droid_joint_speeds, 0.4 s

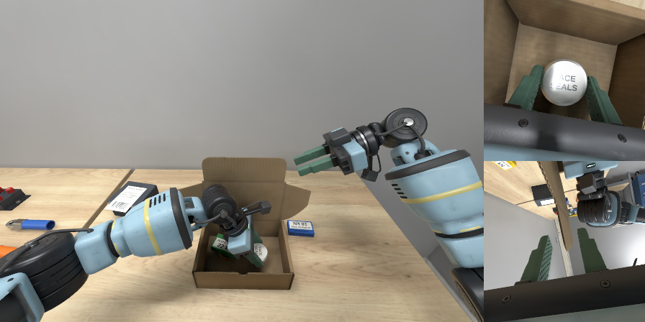R joints 78 30 -23 87 -79 89 135, 561 -143 286, 3 89 -46, -100 4 0, 34. L joints 88 17 -77 88 -102 68 -27, 492 -47 43, -2 -47 -88, -100 4 0, 55. Torso joints 439. Base. Camera 185 0 550, 83 0 -56, 0 -100 0

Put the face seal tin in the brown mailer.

[0.00, 0.00, 0.00, 0.00, 0.00, 0.00, 0.00, 0.69, -0.07, -0.02, -0.04, -0.06, -0.06, -0.08, -0.03, 0.40, 0.000, 0.000, 0.000, 0.000]
